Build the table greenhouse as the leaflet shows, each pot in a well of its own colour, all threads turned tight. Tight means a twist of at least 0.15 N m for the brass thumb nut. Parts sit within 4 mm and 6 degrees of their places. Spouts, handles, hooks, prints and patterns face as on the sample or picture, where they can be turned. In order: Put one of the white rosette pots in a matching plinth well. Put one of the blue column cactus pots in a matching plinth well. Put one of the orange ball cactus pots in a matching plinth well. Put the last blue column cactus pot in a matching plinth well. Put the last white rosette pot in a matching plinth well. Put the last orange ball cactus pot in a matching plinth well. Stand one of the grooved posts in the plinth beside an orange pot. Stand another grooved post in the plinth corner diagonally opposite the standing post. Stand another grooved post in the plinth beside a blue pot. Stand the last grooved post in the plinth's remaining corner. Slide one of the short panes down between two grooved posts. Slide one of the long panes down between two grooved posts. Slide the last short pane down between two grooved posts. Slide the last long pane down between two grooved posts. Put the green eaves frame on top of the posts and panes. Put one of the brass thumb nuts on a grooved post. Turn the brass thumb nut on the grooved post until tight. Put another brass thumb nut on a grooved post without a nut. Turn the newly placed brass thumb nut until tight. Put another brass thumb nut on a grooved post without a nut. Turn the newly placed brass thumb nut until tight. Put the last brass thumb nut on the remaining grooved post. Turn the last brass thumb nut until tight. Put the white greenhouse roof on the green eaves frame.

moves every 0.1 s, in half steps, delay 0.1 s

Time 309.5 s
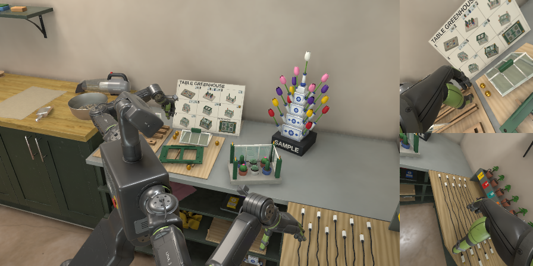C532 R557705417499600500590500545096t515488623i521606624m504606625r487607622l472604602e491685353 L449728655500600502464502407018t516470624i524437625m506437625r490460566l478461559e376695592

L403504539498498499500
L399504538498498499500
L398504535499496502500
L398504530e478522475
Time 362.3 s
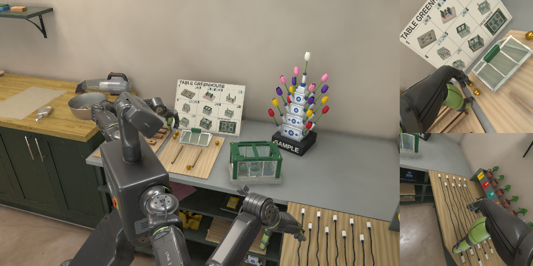C532 R557705417500600500590500545096t515488623i521606624m504606625r487607622l472604602e491685353 L457749653499600500451500413032t515477624i524430625m507429625r490460566l479461559e380688595

L503500499500462500500
L502500501500462500500
L504500502500462500500
L502498501500462500500
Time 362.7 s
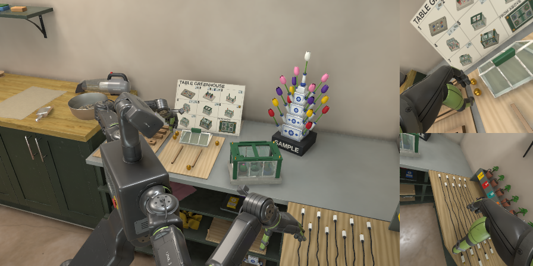C532 R557705417500600500590500545096t515488623i521606624m504606625r487607622l472604602e491685353 L457749653499600501478500402032t515477624i524430625m507429625r490460566l479461559e383688597

L503500499500462500500
L502500501500462500500
L502500501500462500500
L502502501500462500500e533496514
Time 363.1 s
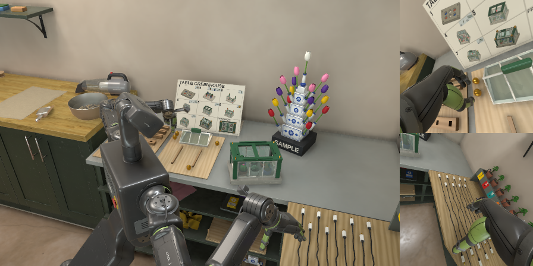C532 R558705417499600500590500545096t515488623i521606624m504606625r487607622l472604602e491685353 L458749654500600501510501401032t515477624i524430625m507429625r490460566l479461559e391689600

L502502501500462500500
L502502501497462501500
L503502499497462501500
L503500499500462500500
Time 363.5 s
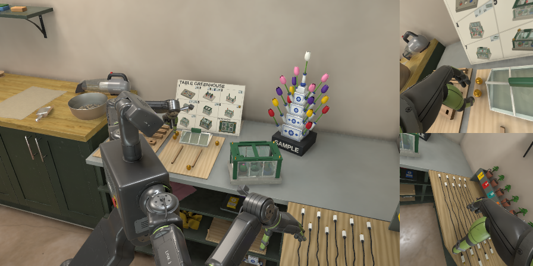C532 R558705417499600500590501545096t515488623i521606624m504606625r487607622l472604602e491684352 L458750654499600500538500408032t515477624i524430625m507429625r490460566l479461559e398688603

L502500501500462500500
L502502501500462500500
L502502501500464500500
L500504500500464500500
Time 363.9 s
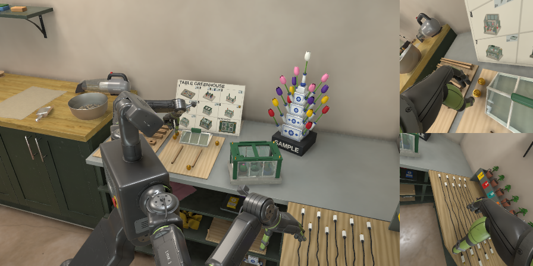C532 R558705417499600500590501544096t515488623i521606624m504606625r487607622l472604602e491684352 L458750654500600500563501422032t515477624i524430625m507429625r490460566l479461559e406689605

L500504500499464502500
Re499500502 L502504501499462502500e541482506
L502502501500462500500
L502502501501462498500
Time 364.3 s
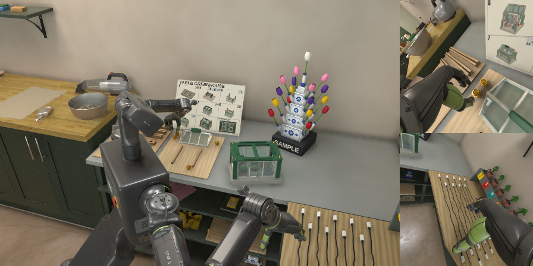C532 R558705417500600500590500544096t515488623i521606624m504606625r487607622l472604602e491684352 L458751655499600500582501443032t515477624i524430625m507429625r490460566l479461559e414687606

L501508498498462499500
L500508500498462499500
L500512500500466500500
L500518500500470500500
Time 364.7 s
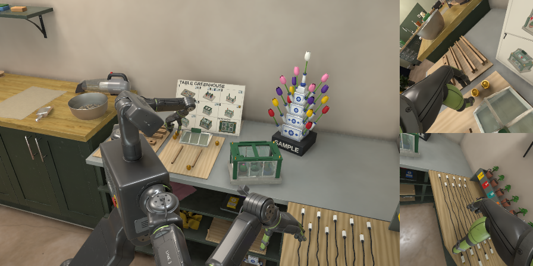C532 R558705417499600500590501545096t515488623i521606624m504606625r487607622l472604602e491684352 L458753655500600500595500468032t515477624i524430625m507429625r490460566l479461559e421689606

L500514500499480502500
hold
L500498500500498500500
hold
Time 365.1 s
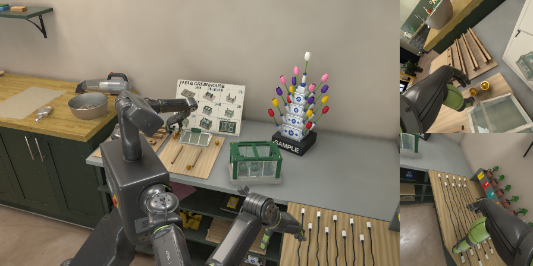C532 R558705417499600500590501544096t515488623i521606624m504606625r487607622l472604602e491684352 L459755655499600499598501480032t515477624i524430625m507429625r490460566l479461559e425690606

hold
L498510499
L496524500501502498500
L497532501
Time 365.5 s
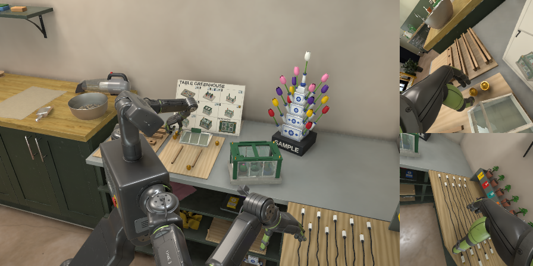C532 R558705417499600500590501544096t515488623i521606624m504606625r487607622l472604602e491684352 L458757655499600500598501480032t515477624i524430625m507429625r490460566l479461559e425691606

L500530500
L501520498
hold
hold
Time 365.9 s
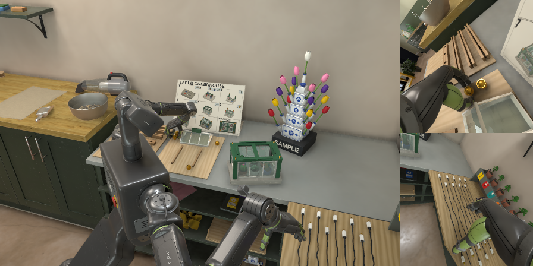C532 R558705417499600500590501545096t515488623i521606624m504606625r487607622l472604602e491684352 L458763655500600500598500480032t515476624i524430625m507429625r490460566l479461559e425693606

hold
L498498499
hold
L496498500
L496498500
hold
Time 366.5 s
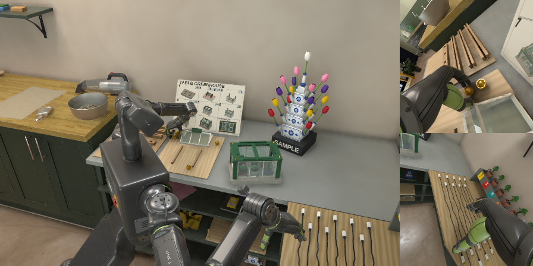C532 R558705417499600500590501545096t515488623i521606624m504606625r487607622l472604602e491684352 L458763655500600500598500480032t515476624i524430625m507429625r490460566l479461559e425693606

hold
Lt500495500i500505500m500504500
hold
Lt500495500i499505500m500504500
Lt500495500i499505500m500504500
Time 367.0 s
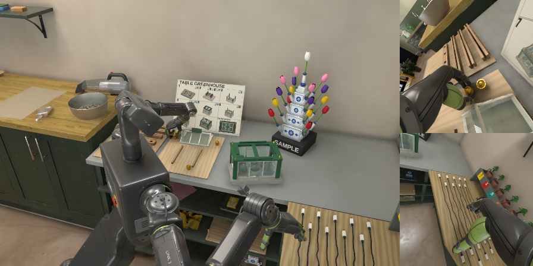C532 R558705417499600500590501545096t515488623i521606624m504606625r487607622l472604602e491684352 L458763655500600500598500480023t515472624i524435625m507433625r490460566l479461559e425693606

Lt500496500i500505500m500504500
Lt500501500i500503500m500504500
Li500499500m500505501
Lt501496499i500502499m499500500
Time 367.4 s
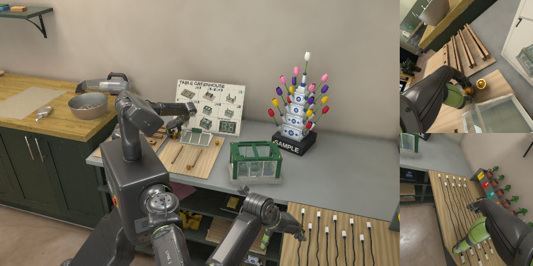C532 R558705417499600500590501545096t515488623i521606624m504606625r487607622l472604602e491684352 L458763655500600500598500480020t515472625i524437626m507437625r490460566l479461559e425693606

Lt501490498i499504499m500501499r500500499l500499499
Lt501489498r500500497l501500497
L498492499t500493498l501500497
L498474499t500493498i499505498m500503498r500500497l501500497
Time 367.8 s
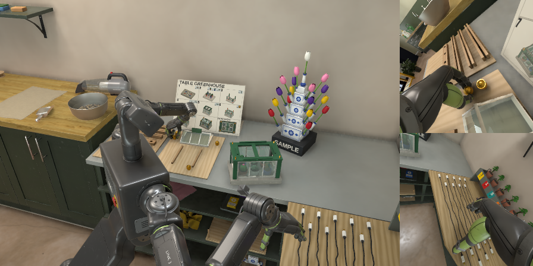C532 R558705417499600500590501544096t515488623i521606624m504606625r487607622l472604602e491684352 L458762655500600500598500480018t515469624i524437626m507436625r490460563l479461557e425693606

L501452498t501492498i499506498r500500497l500500497e494476504
Re502504501 L508430492
L516416483502504501500r500500497l500499498
L536414467500508500500t501490498m500504499l501499498
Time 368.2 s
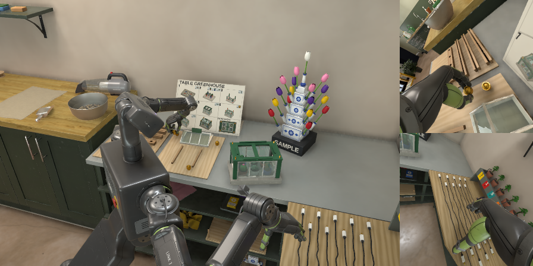C532 R558705417499600500590500544096t515488623i521606624m504606625r487607622l472604602e491685353 L460749653500600500598500478017t515469624i524438625m507437625r490460560l479461554e423687606

L552426455500510500500t501489497i499506498r500499498
L569436445500512500500t501488497r500499498l500499498e534468497
L576450439499514502500i499507498m499505498e546460494
L579462436499514502500r500499499e552458490
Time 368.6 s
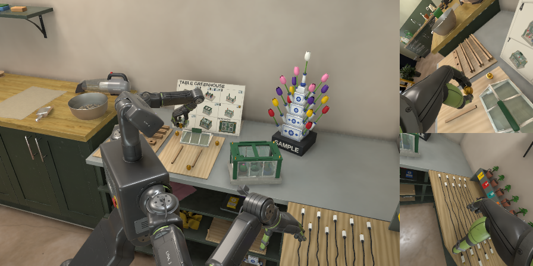C532 R558705417499600500590501544096t515488623i521606624m504606625r487607622l472604602e491685353 L471736644500600500596500471017t514469624i524438625m507437625r490459558l479459552e426683606

L580470434500514500500e556462487
L578472433498516499500e555466484
L578472433498516499500t502489497r499499499l500499499e561470480
L578472433500514500500e565472475
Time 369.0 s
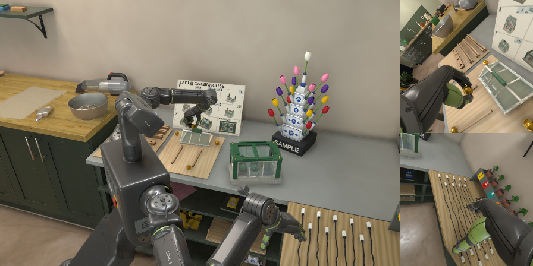C532 R558705417499600500590501544096t515488623i521606624m504606625r487607622l472604602e491685353 L491729628499600500591501459016t514469624i524438625m506437625r490459557l478459551e441673602

L581472432500516500500e565468469
L579472432498516499500e569456460
L578472433498514499500e570458454
L577470433500516500500e571468452
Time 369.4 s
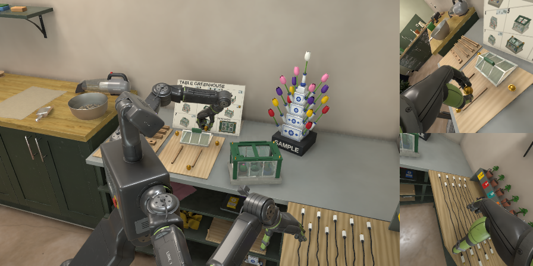C532 R558705417499600500590501545096t515488623i521606624m504606625r487607622l472604602e491685353 L506725615499600500587501450016t514469624i524438625m506437625r490458556l478458551e453667596

L577472433501516498500e571470445
L578476433501516498500e569478440
L576476434500516500500e567492439
L570484438498514499500e562502442
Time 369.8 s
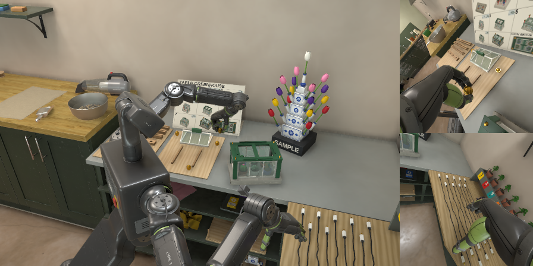C532 R558705417499600500590501544096t515488623i521606624m504606625r487607622l472604602e491685353 L526719599499600500579501439016t514469624i524438625m506437625r490458556l478458551e472660581

L559494449498512499500
L542506463500508500500
L524512480501506498500
L508508492
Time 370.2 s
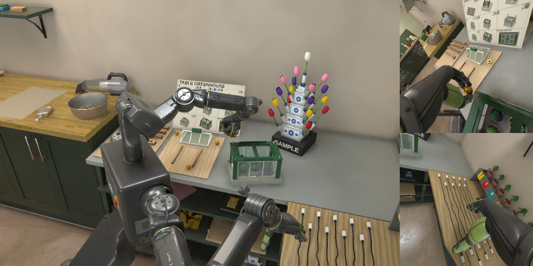C532 R558705417499600500590501544096t515488623i521606624m504606625r487607622l472604602e491685353 L537719590499600500575501434016t514469624i524438625m506437625r490458556l478458551e480663573

L498500499
hold
hold
hold
hold
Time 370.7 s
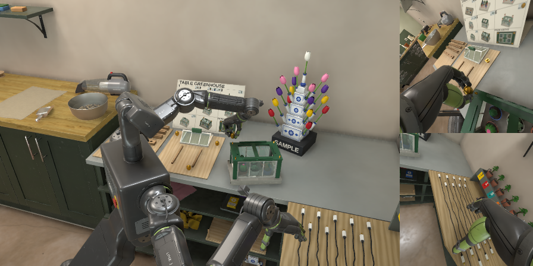C532 R558705417499600500590501545096t515488623i521606624m504606625r487607622l472604602e491685353 L537720590500600500575500434016t514469624i524438625m506437625r490458556l478458551e480663573

hold
L497498503
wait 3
L497512501
L499528502
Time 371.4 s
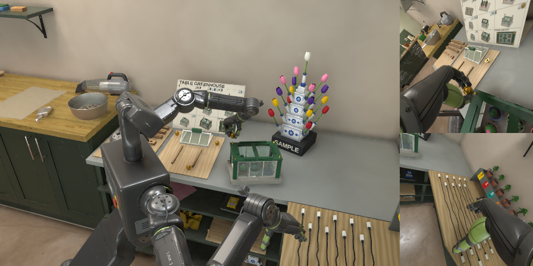C532 R558705417499600500590501545096t515488623i521606624m504606625r487607622l472604602e491685353 L537720590500600500575500434016t514469624i524438625m506437625r490458556l478458551e481663573

L499532502
L499526502
L497516501
hold
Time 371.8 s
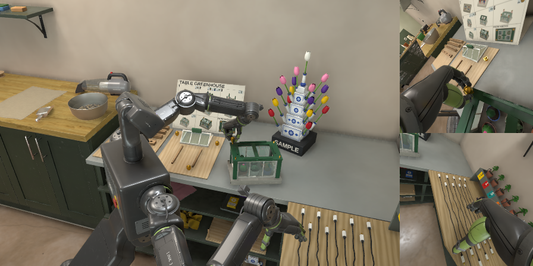C532 R558705417499600500590501544096t515488623i521606624m504606625r487607622l472604602e491685353 L537726590500600500575500434016t514469624i524438625m506437625r490458556l478458551e481666573

hold
L497500501500506500500t501492498i499506499m500503499r500499500
L497504501500516500500t500497500i500502500m500501500
L497502501500550500500t500499500i500501500r500501500
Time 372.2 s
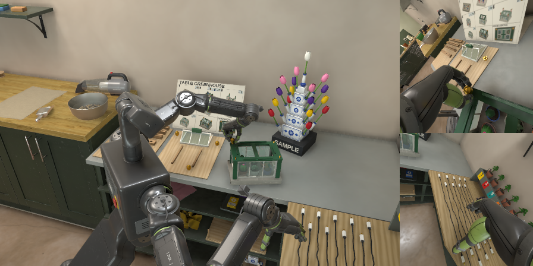C532 R558705417499600500590501545096t515488623i521606624m504606625r487607622l472604602e491685353 L537727590500600500573500431017t514469624i524438626m506437625r490458556l478458551e481666574

L496498500500584500500t500499500m500501500r500501500e451460538
L496498500500598500500
L496498500500600500500
L496500500501602498500e426480551
